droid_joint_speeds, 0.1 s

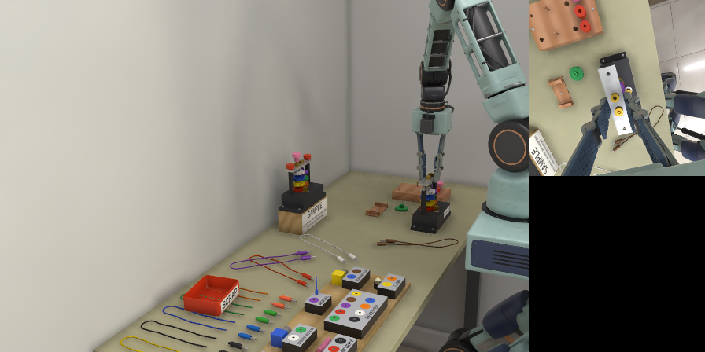R joints 23 27 -32 114 20 44 24, 313 -337 809, 0 -1 -100, -100 2 0, 26. Torso joints 236. Base. Camera -141 1310 1358, 49 -82 -31, -86 -50 -5

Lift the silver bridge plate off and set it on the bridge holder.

[-0.11, -0.11, -0.07, -0.16, -0.13, 0.26, 0.17, 0.88, -0.001, 0.000, 0.000, 0.00]
